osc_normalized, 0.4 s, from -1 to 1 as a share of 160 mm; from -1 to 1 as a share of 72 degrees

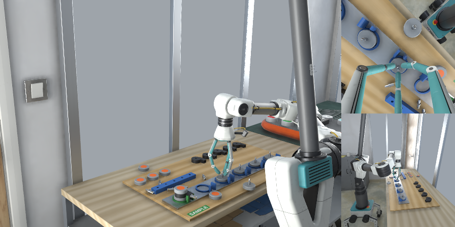R 504 -108 61, -1 1 -100, -31 95 1, 18, tips 0 -15 200, 13 8 200, -14 8 200. Base. Camera -555 967 742, 77 -58 -28, -60 -80 1

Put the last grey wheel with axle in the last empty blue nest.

[-0.270, -0.140, 0.113, 0.000, 0.085, 0.117, 0.73, 0.000, 0.000, 0.000, 0.000, 0.000, 0.000, 0.006, -0.003, 0.000, 0.000, 0.000, 0.000]
